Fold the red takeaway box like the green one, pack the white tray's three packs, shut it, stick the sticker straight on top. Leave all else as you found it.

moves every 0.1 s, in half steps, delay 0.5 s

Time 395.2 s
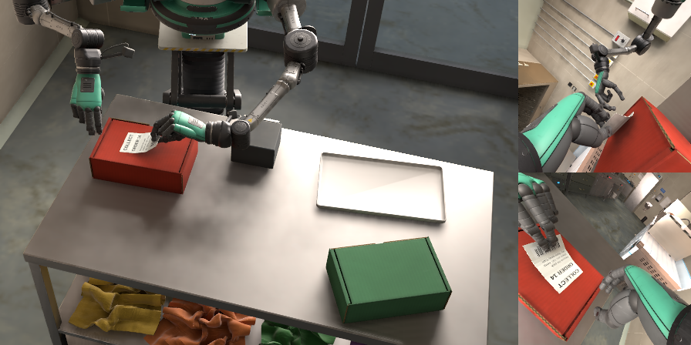C548 R411842597500600500502500400034t515523624i523572626m506572625r490540566l478539560e355811684 L451844588421561495560576477000t515461624i523449625m506451625r490457556l478458551e544819652

R581514483t500504500 L502500501
R579514483t500501500i500498500m500498500
R578514484t500503500i500498500
R573516487t501508499i500495499m500496499r500500498l501500498
R548520492t500501500i500499500m500499500r499500500l501500500e528502472
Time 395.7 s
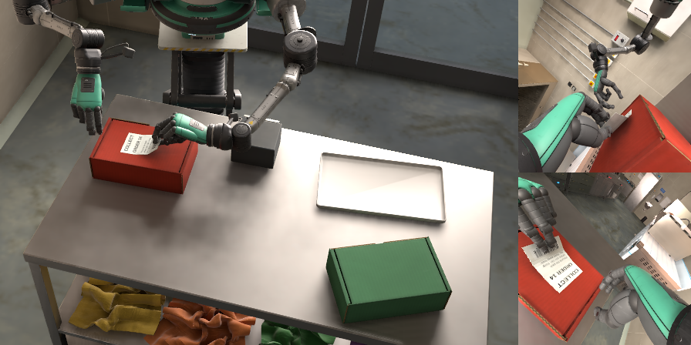C548 R414842596500600500502500400033t515523624i523571626m506571625r490540566l478539560e357812680 L451845588421561495561576477000t515461624i523449625m506451625r490457556l478458551e544819652

R518526498t500498500
R500528500r500500501l500500501
R499528502
R499518502
Ri501502500
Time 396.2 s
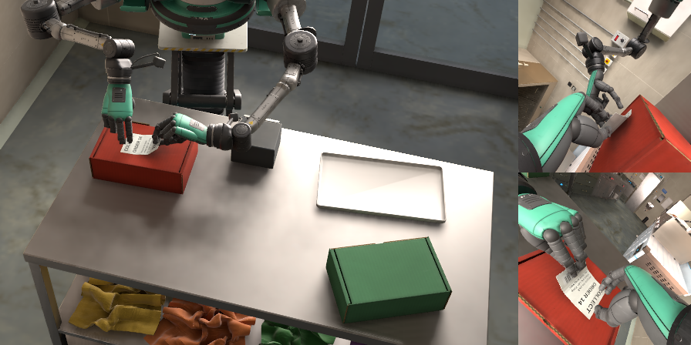C548 R434846592500600500502500400023t515529624i523567625m506568625r490540565l479539559e367813669 L451845588421561495561576477000t515461624i523449625m506451625r490457556l478458551e544819652

R499516502
Ri501503501
Lt499494498i500502499
Lt500498499i500501499m500501499
Ri501504502m501501501 Lt500501500i500499500m500499500
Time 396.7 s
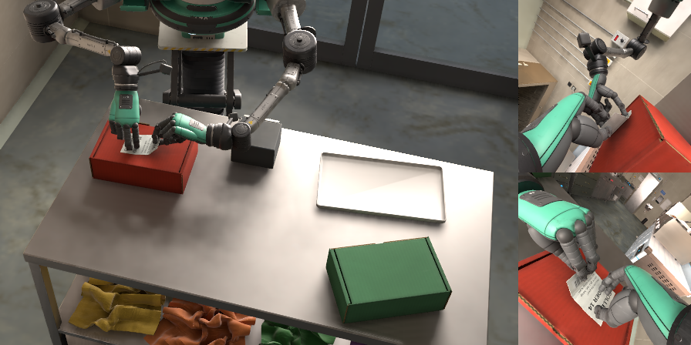C548 R435850592500600498502498400027t515526624i523566625m506568625r490540566l479539560e367814669 L451845588421561495561576477000t515461624i523449625m506451625r490457556l478458551e544820652

Rt500500501 Lt500501500m500498500
Ri501505502 Lt500501500i500497500m500498500
Lt500502500i500497500m500497500
Rm500501500 Lt500505499i500492500m500493500r500501501l500501501
Rt500499500i501506501 Lt500512500i500488501m500485500r500500503l500500503
